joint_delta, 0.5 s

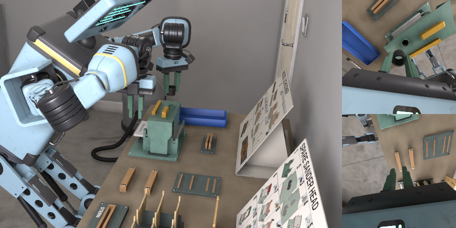R joints 142 58 -78 124 115 -107 -20, 389 -251 217, 0 0 -100, 100 1 0, 18. L joints 138 22 -81 103 -72 101 -143, 445 56 201, 0 0 -100, -73 -68 0, 32. Torso joints 318. Base. Camera 704 -1506 752, -15 91 -38, 98 18 4

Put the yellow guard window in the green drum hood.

R484566504512482486443500 L472447495464464489386489 B500500500
